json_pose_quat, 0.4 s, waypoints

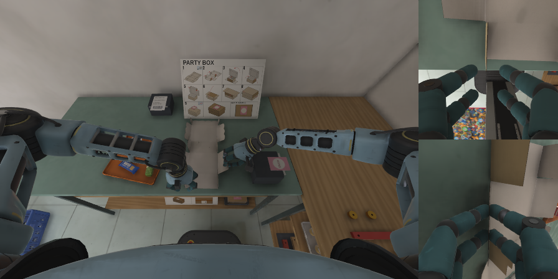R 431 -76 45, 0 59 -81, 0 81 59, 0, tips 18 -4 131, 19 7 131, -19 6 130, -19 -5 130. L 317 96 79, 0 0 -100, 0 -100 0, 26, tips 19 21 131, 19 -21 131, -19 -21 131, -19 21 131. Base. Head 0 54. Camera 125 0 635, 58 0 -81, 0 -100 0
{"right": {"position": [0.431, -0.076, 0.045], "rotation": [0.000, -0.001, 0.951, 0.310], "gripper": 0.000, "thumb": [0.018, -0.004, 0.131], "index": [0.019, 0.007, 0.131], "middle": [-0.019, 0.006, 0.130], "ring": [-0.019, -0.005, 0.130]}, "left": {"position": [0.317, 0.096, 0.079], "rotation": [0.001, -1.000, -0.002, 0.001], "gripper": 0.026, "thumb": [0.019, 0.021, 0.131], "index": [0.019, -0.021, 0.131], "middle": [-0.019, -0.021, 0.131], "ring": [-0.019, 0.021, 0.131]}, "base": [0.000, 0.000, 0.000], "head": [0.001, 0.949]}

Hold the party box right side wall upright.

{"right": {"position": [0.432, -0.077, 0.045], "thumb": [0.018, 0.013, 0.121], "index": [0.019, -0.020, 0.113], "middle": [-0.019, -0.019, 0.114], "ring": [-0.019, 0.018, 0.115]}, "left": {"position": [0.317, 0.095, 0.079], "thumb": [0.019, 0.020, 0.130], "middle": [-0.019, -0.020, 0.131], "ring": [-0.019, 0.020, 0.130]}, "head": [0.002, 0.948]}
